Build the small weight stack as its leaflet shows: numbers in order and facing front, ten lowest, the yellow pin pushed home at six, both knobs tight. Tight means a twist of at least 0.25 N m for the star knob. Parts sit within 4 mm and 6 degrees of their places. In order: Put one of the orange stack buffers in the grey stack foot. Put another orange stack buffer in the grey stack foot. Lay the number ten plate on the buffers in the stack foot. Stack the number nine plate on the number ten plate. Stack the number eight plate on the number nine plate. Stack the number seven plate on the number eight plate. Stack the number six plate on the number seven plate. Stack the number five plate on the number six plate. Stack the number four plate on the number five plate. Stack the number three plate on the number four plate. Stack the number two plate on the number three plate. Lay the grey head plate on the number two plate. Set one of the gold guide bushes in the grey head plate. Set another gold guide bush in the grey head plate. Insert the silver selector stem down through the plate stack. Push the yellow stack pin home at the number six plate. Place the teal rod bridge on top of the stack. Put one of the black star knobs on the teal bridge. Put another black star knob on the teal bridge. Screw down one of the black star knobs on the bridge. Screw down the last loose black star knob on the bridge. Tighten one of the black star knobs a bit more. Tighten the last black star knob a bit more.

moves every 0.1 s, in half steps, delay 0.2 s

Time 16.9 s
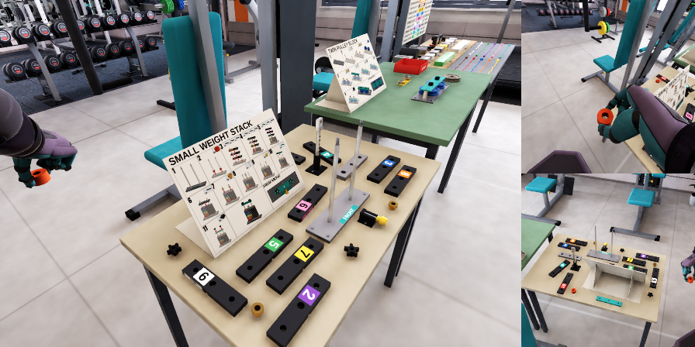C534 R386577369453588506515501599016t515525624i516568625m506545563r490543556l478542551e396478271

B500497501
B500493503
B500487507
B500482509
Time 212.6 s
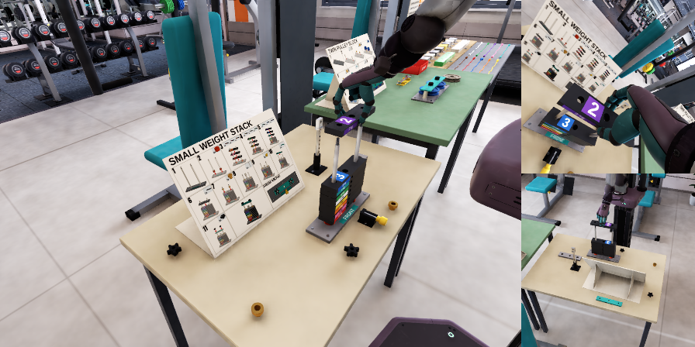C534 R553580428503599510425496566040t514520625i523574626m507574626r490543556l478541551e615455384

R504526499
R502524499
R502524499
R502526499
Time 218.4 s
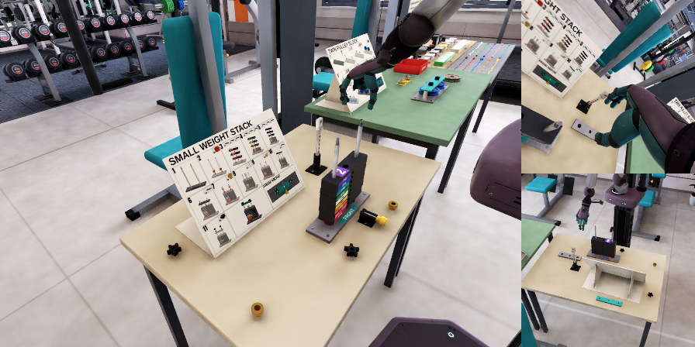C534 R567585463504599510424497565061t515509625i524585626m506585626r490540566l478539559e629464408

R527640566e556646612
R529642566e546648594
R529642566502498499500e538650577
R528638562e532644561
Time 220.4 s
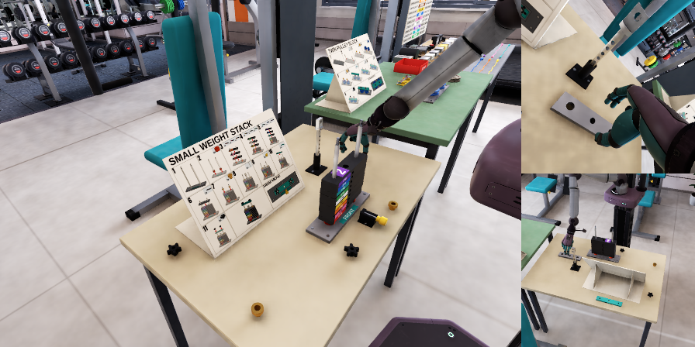C534 R578643492505599511424496564061t515509625i524585626m506585626r490540566l478539559e648523445

R499554498t501518498i499490499m500491498r500501498l500500498
R498558499501500498500t500494500i500501500m500502500r500500501l500500501
R501552498
R501538498
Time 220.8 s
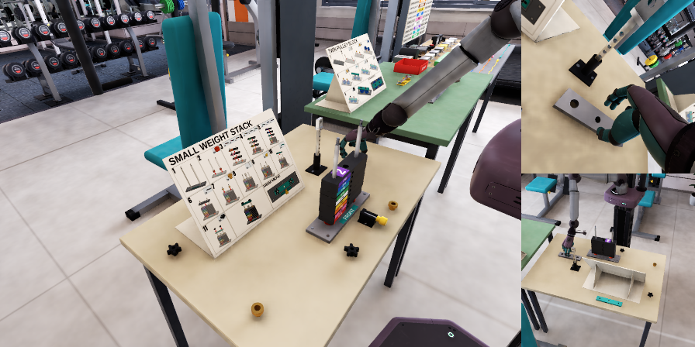C534 R578651492505599511424497565040t516523624i523577625m506577624r490540565l479539558e648531446

R501524498
hold
hold
hold
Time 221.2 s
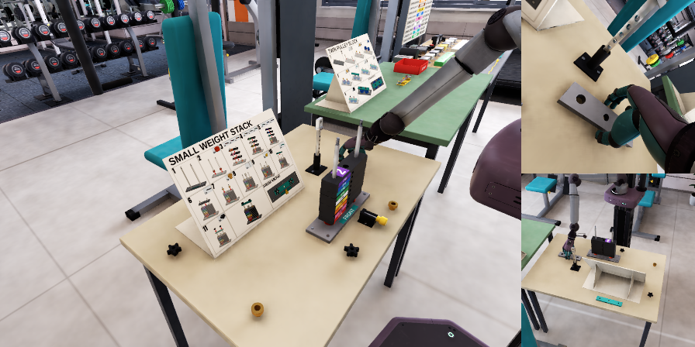C534 R578656492506599511424497565055t515512624i523582626m506582625r490540566l479539560e647536447

Rt500506500i500495500m500495500
hold
hold
Rt500504500i500495500m500496500
Rt500499500i501495500m500496500
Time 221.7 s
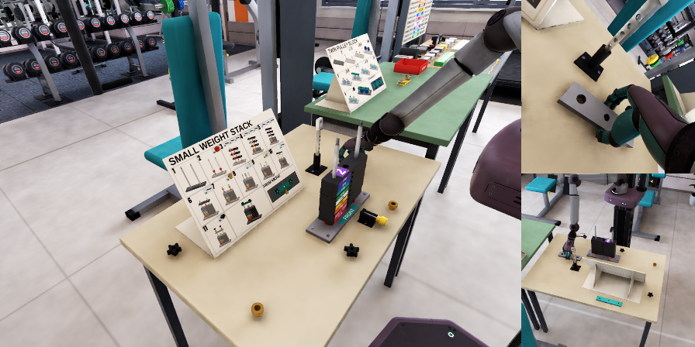C534 R578657492506599511424497565047t515516624i523578626m506578625r490540566l479539560e647536447

Ri500494500m500496500
Rt500507499i500496499
Rt501524495i499489497m500490497r500500498l500500498
Rt503538488i498482495m500484494r500500497
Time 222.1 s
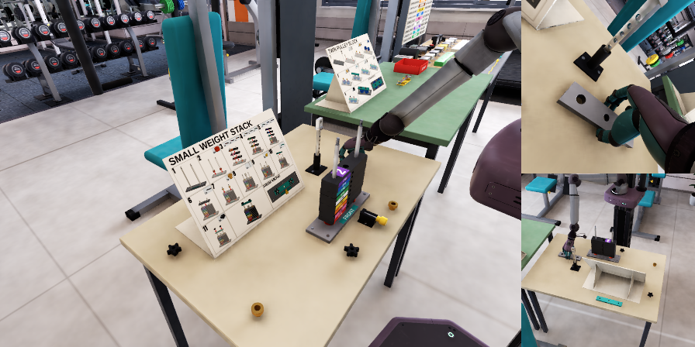C534 R578657492506599511424497565043t515517624i524574626m506575625r490540566l479539560e647536447

Rt504541486i498479494m499481493l501500497
Rt504541485i498477494m499480493r500500497
R501496498r500500497l501501498
R501492498l500500498
R501482498m500480493r500500497l500500498
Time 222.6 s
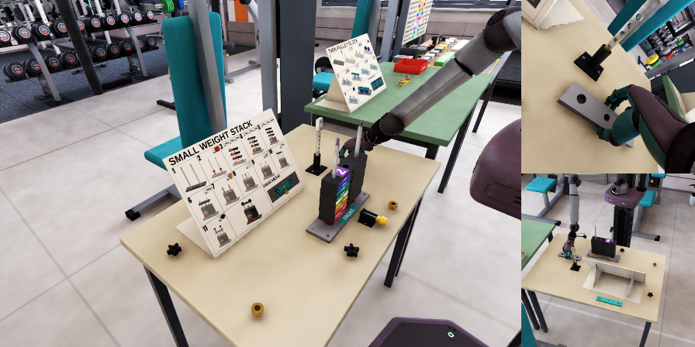C534 R578657492506599511424497565040t515519624i524574625m506574625r490540562l479540556e647536447

R501472498
R501458498r500501497l500501498
R501452498
R499450498
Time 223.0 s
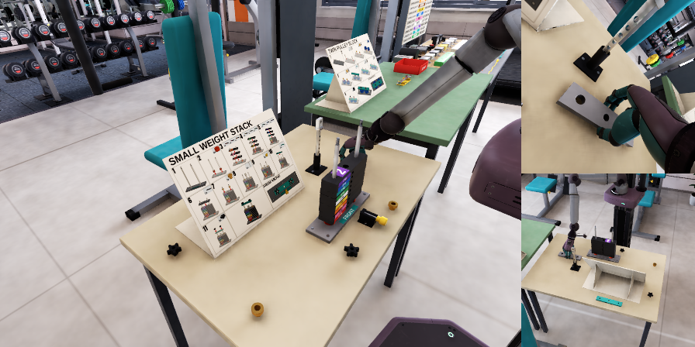C534 R578654492506599511424497565040t515519624i525573625m507574625r491540559l479540554e647533447

R499460498r499501498l500501498
R499472498
hold
Rr500502499
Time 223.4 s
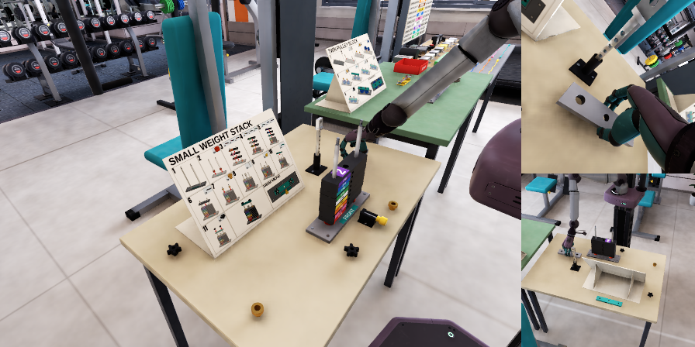C534 R578648492506599511424497565040t515519624i525573625m507574625r490541557l478541552e647527446

hold
hold
hold
hold
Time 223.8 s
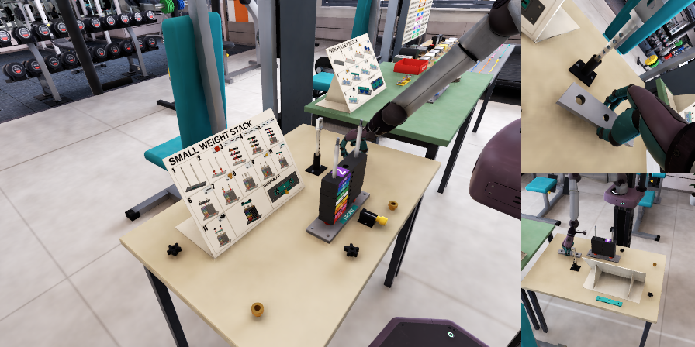C534 R578648492506599511424497565040t515519624i525573625m507574625r490543556l478542551e647527446

R499492498
hold
Rt505541485
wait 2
R498482493
R496466486
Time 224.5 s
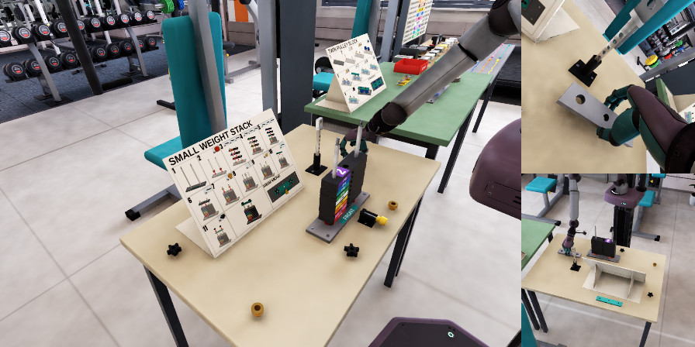C534 R578648492506599511424497565040t516519624i525573625m507574625r490543556l478542551e646527446

R492438477e503452490
R489412466e499424483
R485384458e489394474
R483368451e476370462
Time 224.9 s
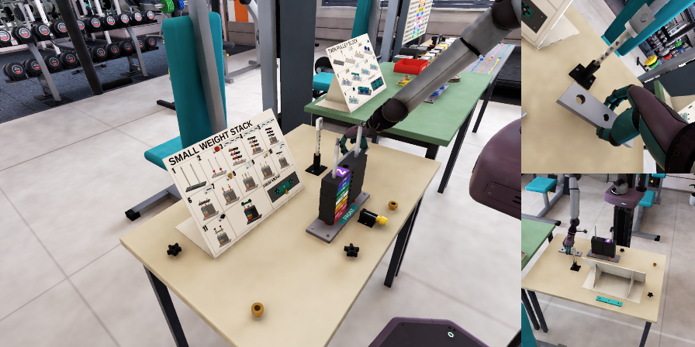C534 R577642490506599511424497565040t516519624i525573625m507574625r490543556l478542551e647523446

R480358446e467358449
R480356445e460356437
R479354444e454354422
R480354445e446356406
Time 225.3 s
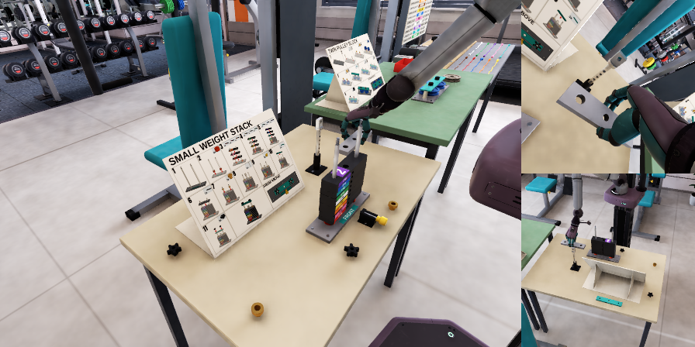C534 R573618481506599512424497565040t516519624i525573625m507573625r490543556l478542551e644498437

R480354445e438360389
R480354445e431364370
R479358444e420374357
R477364441e412390342
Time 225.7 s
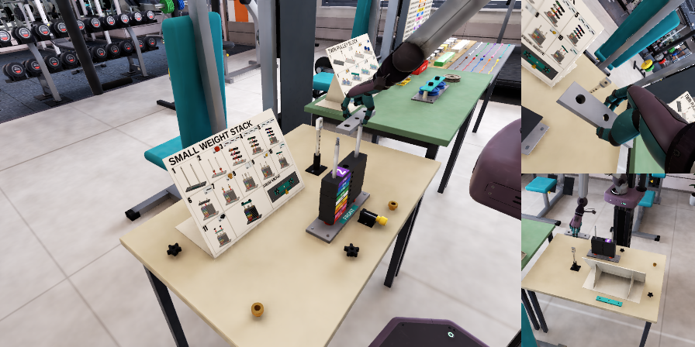C534 R570598473506599512424497564040t516519624i525573625m507573625r490543556l478542551e638480426

R474380430499500502500e416412341
R468402416e425434346
R464434394e441454363
R457458380e452468378
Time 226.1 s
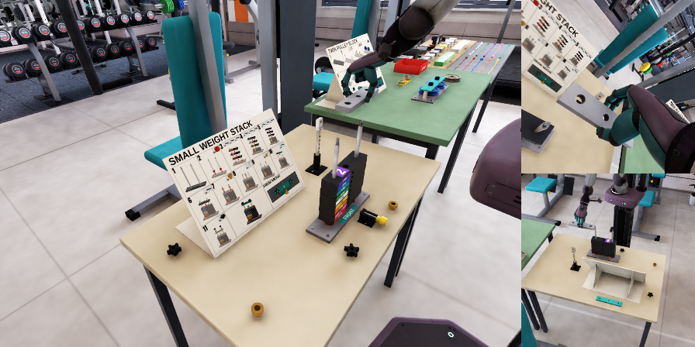C534 R565576461505599512423496564040t516519624i525573625m507573625r490543556l478542551e623458396

R456484377e461482404
R458500384500502500500e464492423
R463514398e471498450
R467522412e476502474
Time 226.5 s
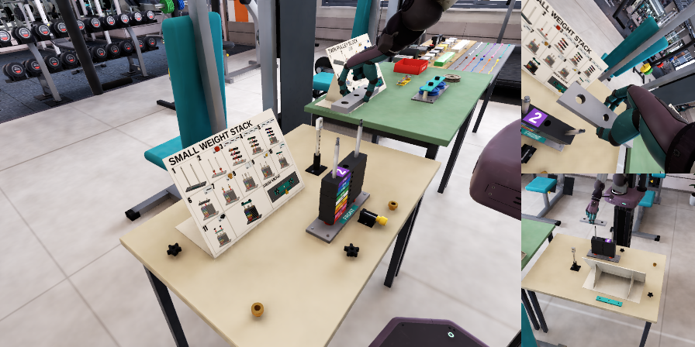C534 R558572441505599511424497564040t516519624i525573625m507573625r490543556l478542551e616453378

R478528431498502499500e481506495
R491524460e485508510
R499514481e490508512
R502506492e495506509
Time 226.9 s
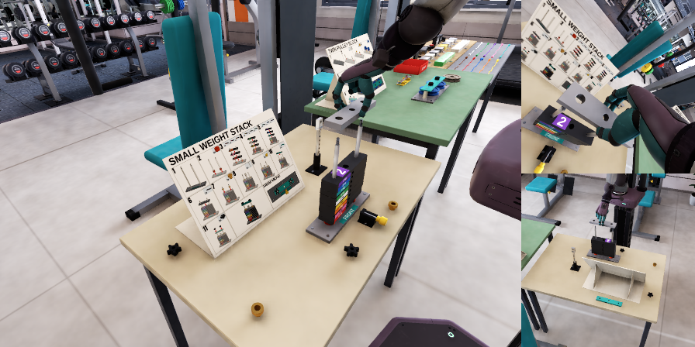C534 R553576429505599511424497565040t517519624i525573625m507573625r490543556l478542551e613453375

Re497504503
hold
hold
hold
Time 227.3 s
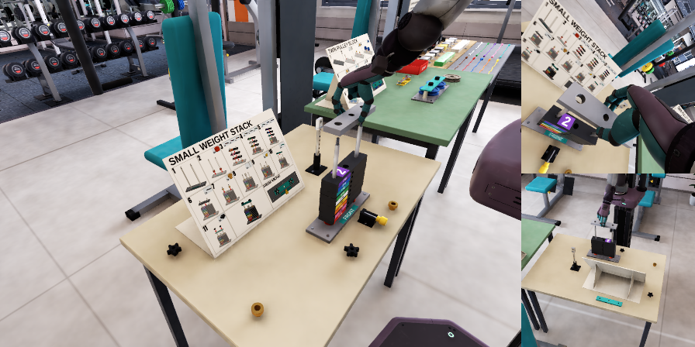C534 R552578428505599511425497566040t517519624i525573625m507573625r490543556l478542551e612454377

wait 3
R506494500
R508496500
hold
R506496502
hold
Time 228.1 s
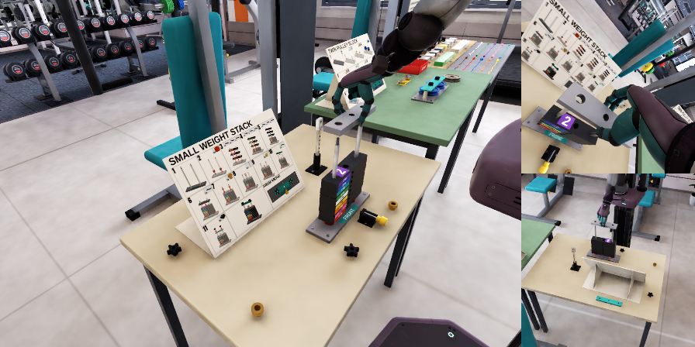C534 R553578428505599511425497566040t517519624i525573625m507573625r490543556l478542551e613454377

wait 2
R504498499
R504504499500498500500
R504514499
R504520501498496499500
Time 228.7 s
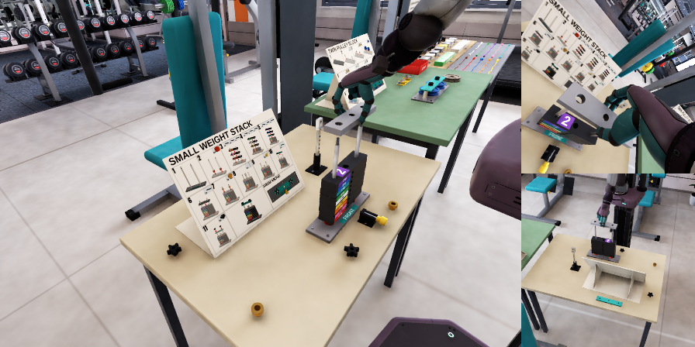C534 R553578428505599511425497566040t517519624i525573625m507573625r490543556l478542551e612454378

R504524501
R504524501
R504524499t503542484
R504522499
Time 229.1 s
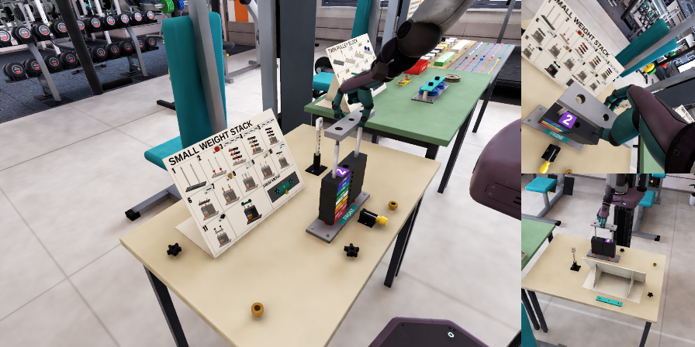C534 R553582428506599510423498564040t517519624i525573625m507573625r490543556l478542551e611456384

R504524499
R502524499
R502532499
R502542499
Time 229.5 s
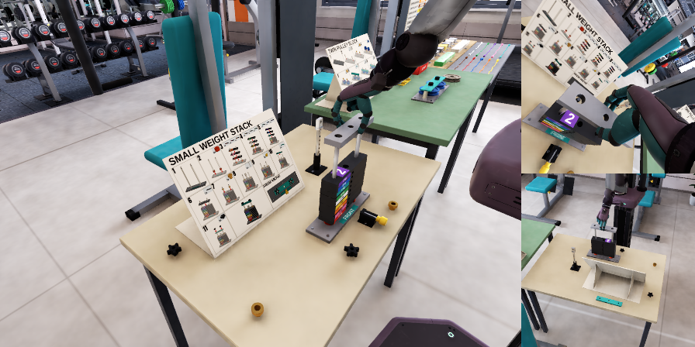C534 R553587428506599510423498564040t516519624i525573625m507573625r490543556l478542551e609458391

R502560499
R502576499
R502584499
R502580499
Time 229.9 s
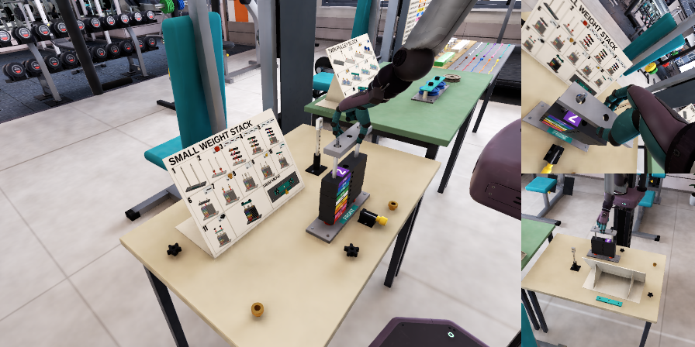C534 R553596428506599510423498564040t516519624i525573625m507573625r490543556l478542551e604465402

R502562499
R503542497
R503522497
R502510499
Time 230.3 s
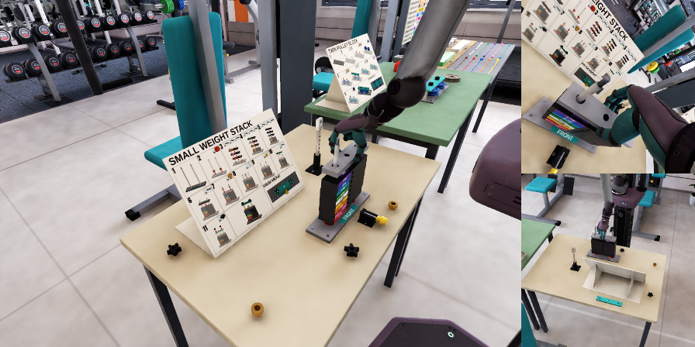C534 R553610429506599510423498564040t516519624i525573625m507573625r490543556l478542551e598476415

hold
hold
R502498499
hold
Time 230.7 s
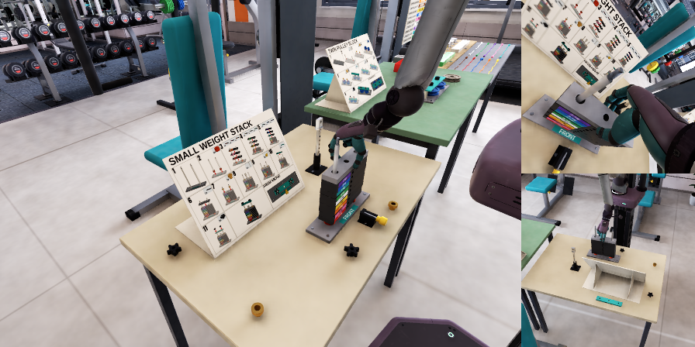C534 R553613428505599510423498564040t516519624i525573625m507573625r490543556l478542551e597477416

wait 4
R500498500
hold
R500504500t502533490i498484496m499485495
Rt501512498i499495499m499495499e505508510
Rt500499500i500501500m500501500
Rt500497500i500503500m500503500
R502502499t500496500i500506500m501506500
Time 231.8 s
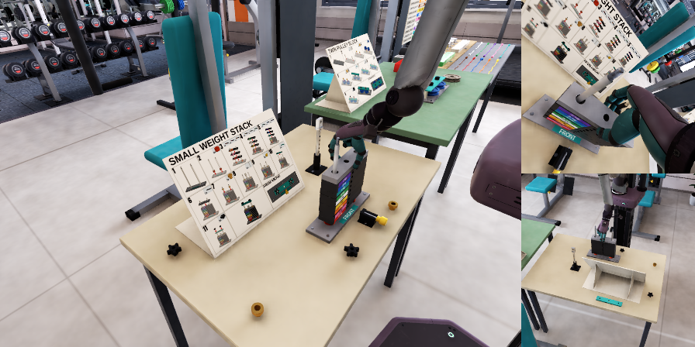C534 R553613428505599510423498564040t516518624i524573625m507573625r490543556l478542551e597478417

Rt500492499i500510500m500511500r500498504l500499501
Ri500506500m500506500r500499504l500498505
Rt499498500m499502500r500498507l500499504
Ri499499500l500499503
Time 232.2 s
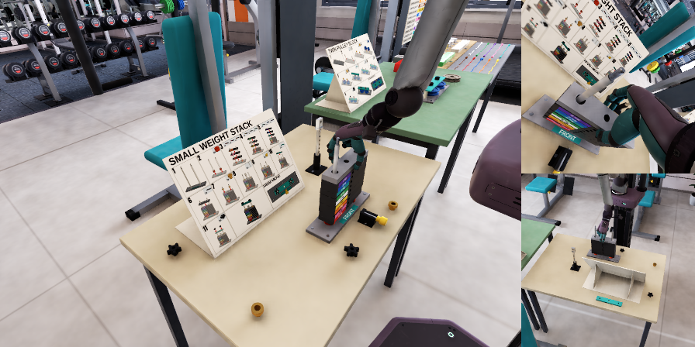C534 R553613428505599510423498564056t516511624i524581625m507582625r490542558l478541552e598478417

Rt499503501r500500503l500500502
Rr500500502
Rt500501500r500500502l501500502
hold
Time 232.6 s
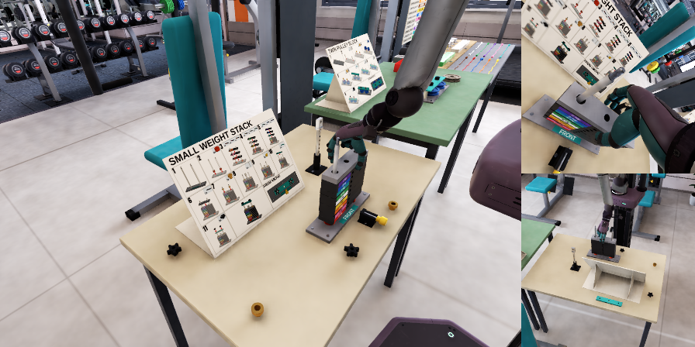C534 R553613428505599510423498564056t515511625i523582625m506582625r490541564l478540557e598478418

Rr500500502l501500502
hold
hold
Rl500499501
R501498498
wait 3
R502490501
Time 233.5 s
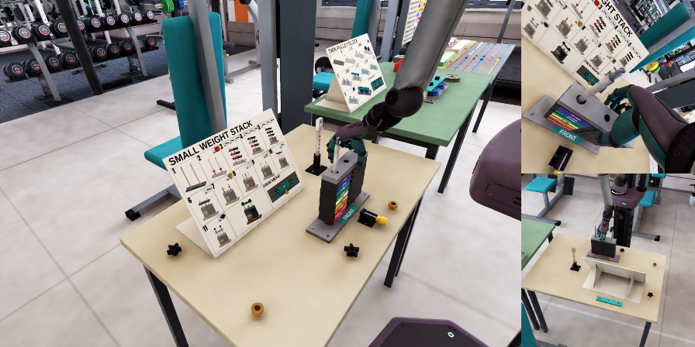C534 R552613428505599510423498564055t515511624i523582625m506582625r490541566l479539560e598478417

R502480501
R502470499
R502464499
R502466499
R502470501
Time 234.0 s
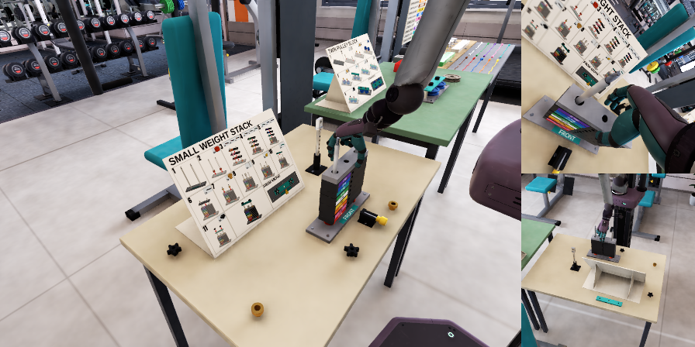C534 R552610428505599510423498564055t515511624i523582625m506582625r490541566l479539560e599474414

hold
hold
hold
hold
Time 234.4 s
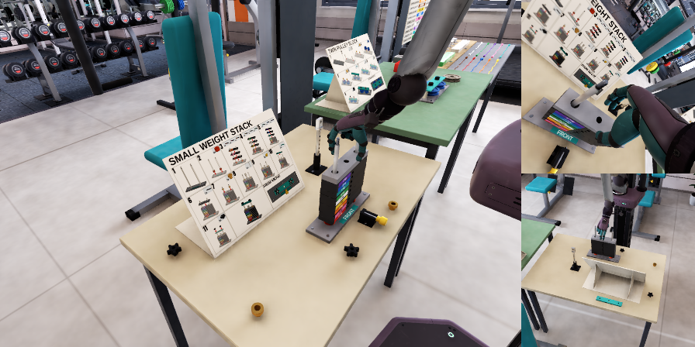C534 R552606428505599510423498564055t515511624i523582625m506582625r490541566l479539560e601471410

Ri500501500m500499500
Rt500495501i498507501m499490497
Rt500486501i495516501m499471480
Rt500480499i494520499m499465461
Rt501482498i494516497m500475456
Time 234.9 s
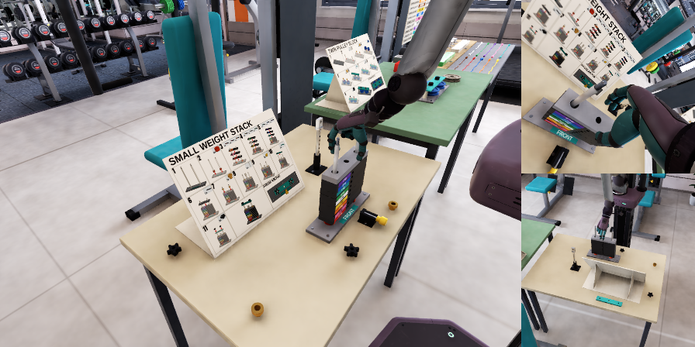C534 R552606428505599510423498564058t515506625i522590627m506569620r490541566l479539560e601471410

Rt500489498
Rm501498487
Rm501499496
hold
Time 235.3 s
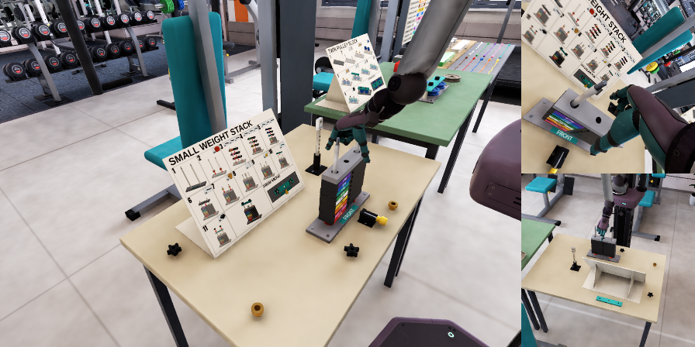C534 R552606428505599510423498564071t515488623i516604624m506544576r490541566l479539560e601471410

R502490499t500511501i499488501
R502476499
R501450498t500514501i500487501
R501420498t500512500i500489500
R493400488499502502500t500512500i500488500
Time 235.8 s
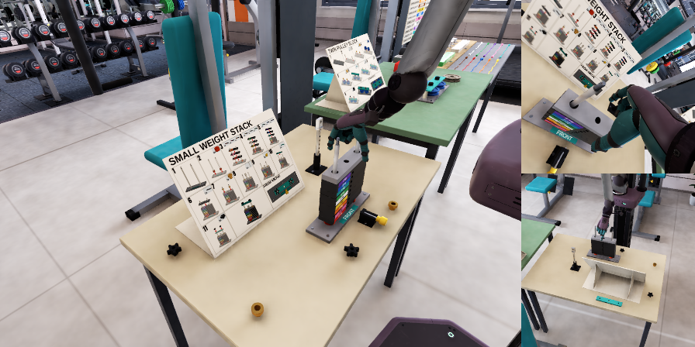C534 R552604428505599510423498564058t515496624i515594626m506543575r490541566l479539560e601470409

R483394472497504503500t500504500i500501500
R461408447494506507500t501512499i501491499m500500498r500500499l500501499
R440434420489508509500t500504500i500496500m500500499r500499500l500501500
R421462398486512513500t500504500i500496500
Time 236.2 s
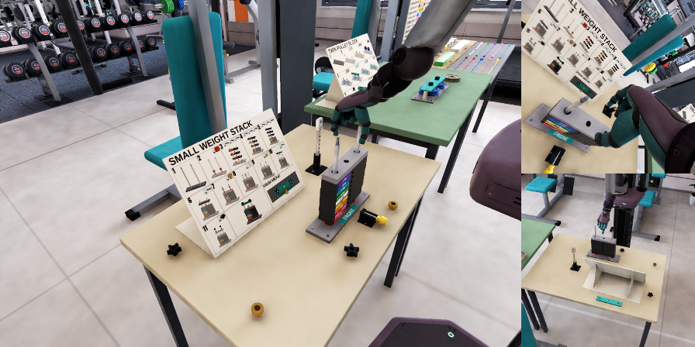C534 R551588426505599509424497565041t515509624i515585626m506543575r490541566l479539559e608457386

R411482383484514514500t500507499i500492499e474498461
R408500376483516516500t499500500i500500499m500500501e458508486
R410514377481516515500t500499500i500501500l500499500
R415534382483516516500
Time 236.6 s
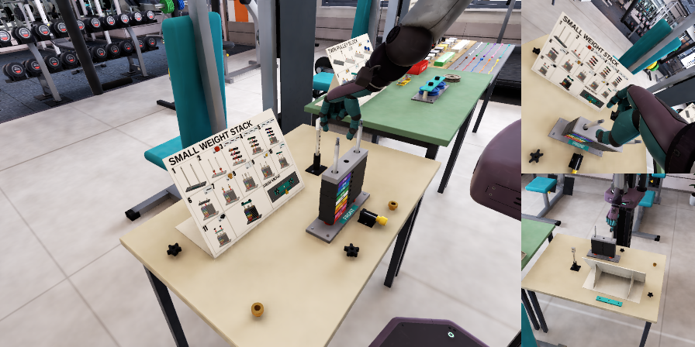C534 R537581408498600502429497570028t515517624i515576625m506543574r490540566l478540559e604456377

R421558390483514516500
R427582398484514518500
R431602406484514518500
R436616411484516520500
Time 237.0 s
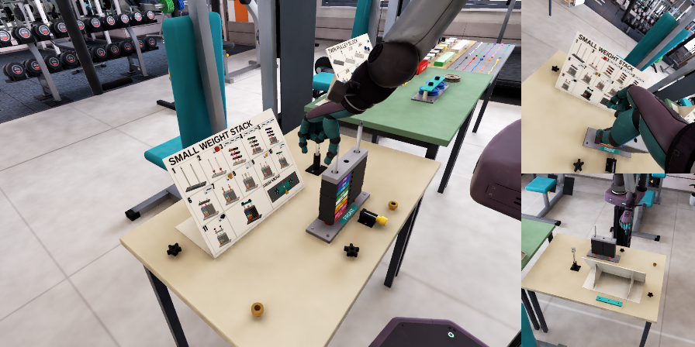C534 R522588388489599492436499577032t515514624i515580625m506543574r490540566l478539559e588463380

R438620412484516520500
R438622412486516521500
R438622412486516521500
R438624412488514521500
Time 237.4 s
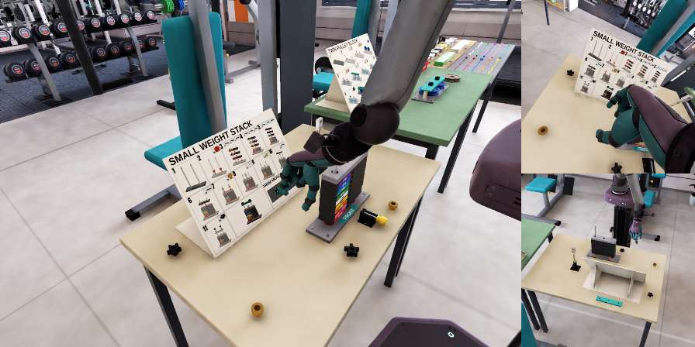C534 R509607373477596485443499582032t515514624i515580625m506543575r490540566l478539559e565481383

R440624412488514521500
R443618417488514520500
R449606423489514518500
R457586438492512514500
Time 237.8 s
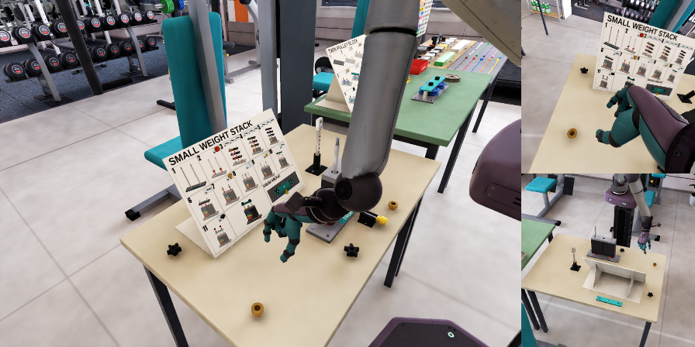C534 R498628358464591480450500587032t515514624i515580625m506543575r490540566l478539559e548506378

R471562456495508511500
R482538474498504508500
R493518488
hold
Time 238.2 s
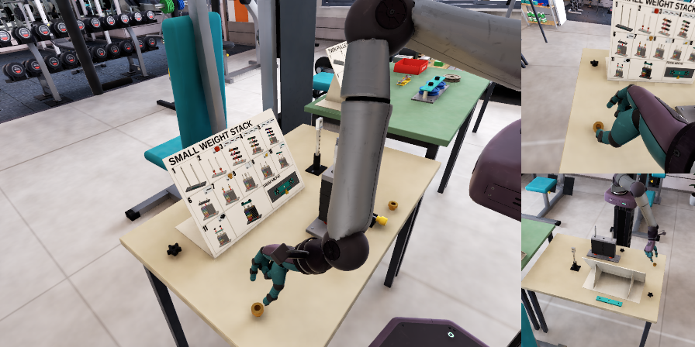C534 R490642347456587479456500590032t515514624i515580625m506543575r490540566l478539559e542522372

hold
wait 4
R502506499t500505500i500495500
R502514499
R502530499498502501500t500502500i500498500
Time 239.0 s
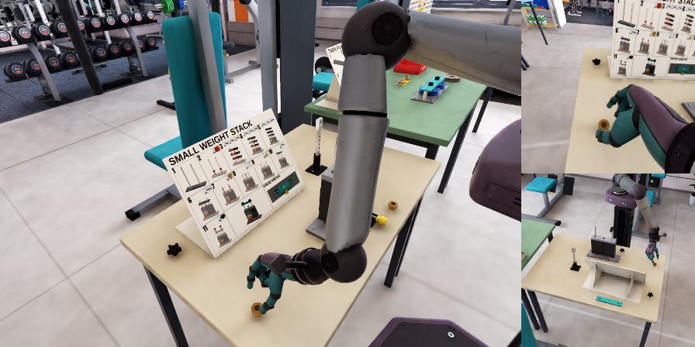C534 R489644346455587479456500590032t515514624i515579625m506543575r490540566l478539559e542523371

R502540499t500508499i500493499m500500498r500501499l501501499
R502544499t500502500i500497500m500500499r500501500l501500500
R504538499500500500500t500508499i501491499m500500498r500501498l501500499
R502526499t500497500i500502500m500500501r500500501l500500501
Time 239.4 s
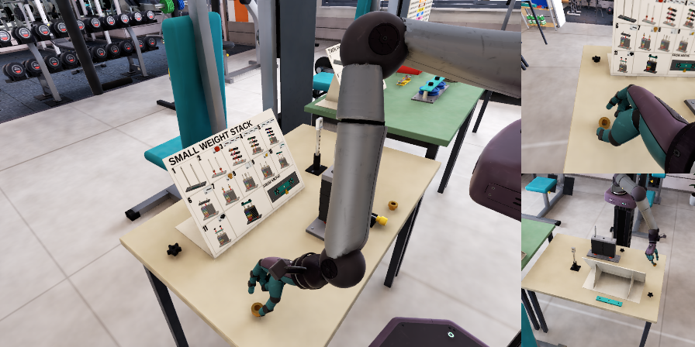C534 R489649346455586478457500590022t515521624i515573625m506543574r490540566l479539559e541529370

R502516499
R502508501t500496501r500500501
hold
hold
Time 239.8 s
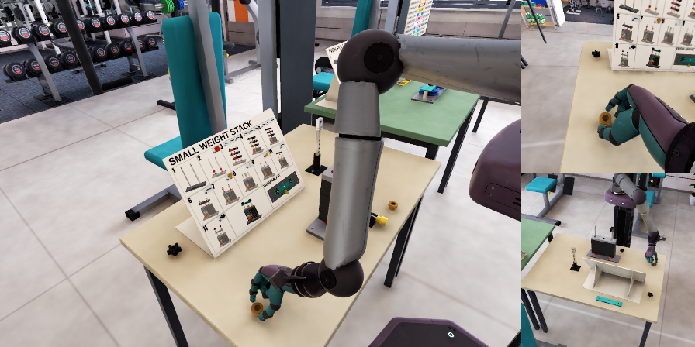C534 R489654346455586478457500590022t515521624i515572625m506543574r490540566l479539559e540532370

hold
Rt500513500i500489500
hold
Rt500509500i500489500
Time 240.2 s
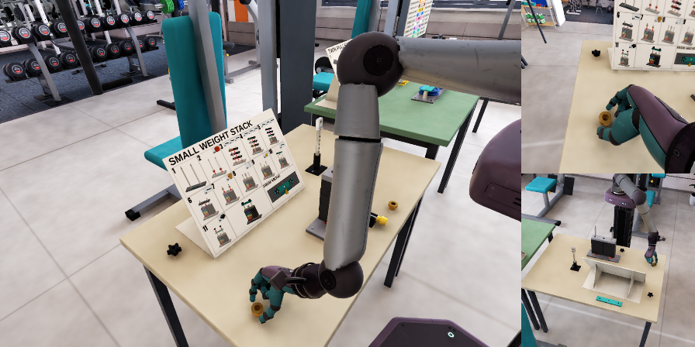C534 R489654346455586478457500590021t515522625i515572625m506543574r490540566l479539560e540533370

Rt500501499i500499499
R502498499t500507498i501493498m500500499r500500499l500500499
Rt501515496i502487496m500500497r500500497l500500497
Rt502518494i503484495l501500497
